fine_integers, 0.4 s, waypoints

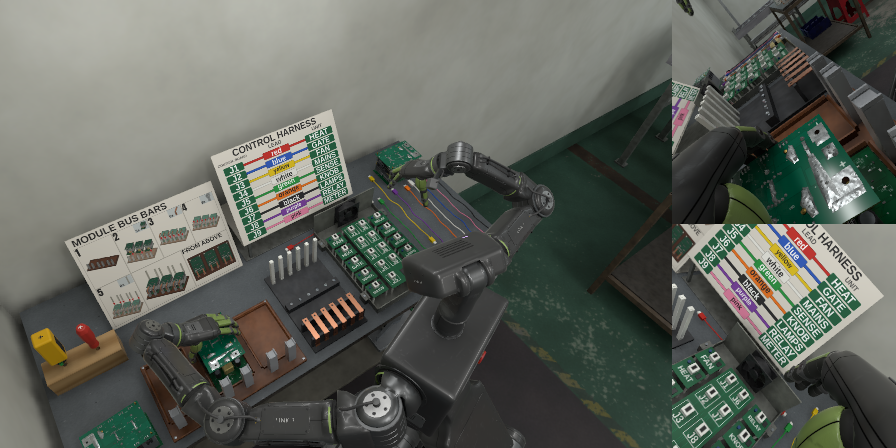R 312 -381 298, 1 0 -100, 100 -1 1, 96, tips 15 -12 123, 21 106 124, 4 106 125, -13 107 122, -28 104 102. L 522 234 82, -10 -16 -98, 34 92 -19, 96, tips 15 20 118, 21 -114 119, 3 -114 121, -13 -114 117, -28 -111 97. Base. Camera -27 558 1339, 33 -54 -78, -82 -57 5
31150,-38120,29777,22263,22114,95,9600,1493,-1203,12307,2111,10564,12424,395,10632,12533,-1255,10667,12163,-2815,10435,10223,52174,23430,8206,-5502,-30091,2750,9600,1486,2014,11830,2053,-11412,11917,348,-11407,12094,-1290,-11422,11748,-2782,-11112,9739,0,0,0

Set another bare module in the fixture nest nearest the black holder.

31167,-38118,29775,22266,22117,98,9600,1492,-1201,12307,2112,10562,12425,393,10631,12533,-1256,10666,12164,-2816,10434,10224,52126,23409,8712,-5502,-30088,2752,9600,1479,2169,11792,2155,-11516,11857,448,-11592,12000,-1288,-11570,11581,-2780,-11301,9647,-22,-1,0
